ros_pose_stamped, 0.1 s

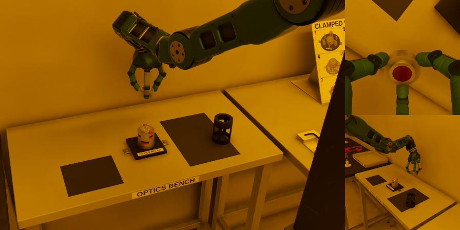R 625 18 969, 4 0 -100, -2 100 0, 43, tips 0 -29 153, 25 15 152, -27 16 152. Camera -366 560 1601, 70 -46 -54, -53 -85 4
pose: {position: {x: 0.6251, y: 0.0181, z: 0.9692}, orientation: {x: -0.009, y: 1.000, z: 0.001, w: 0.022}}
gripper: {position: 0.0434}
thumb: {thumb_x: 0.0000, thumb_y: -0.0293, thumb_z: 0.1525}
index: {index_x: 0.0251, index_y: 0.0145, index_z: 0.1520}
middle: {middle_x: -0.0274, middle_y: 0.0158, middle_z: 0.1525}

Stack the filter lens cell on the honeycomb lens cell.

pose: {position: {x: 0.6081, y: 0.0277, z: 0.9792}, orientation: {x: 0.172, y: 0.979, z: 0.029, w: 0.107}}
gripper: {position: 0.0287}
thumb: {thumb_x: 0.0000, thumb_y: -0.0113, thumb_z: 0.1456}
index: {index_x: 0.0049, index_y: 0.0030, index_z: 0.1424}
middle: {middle_x: -0.0051, middle_y: 0.0032, middle_z: 0.1419}
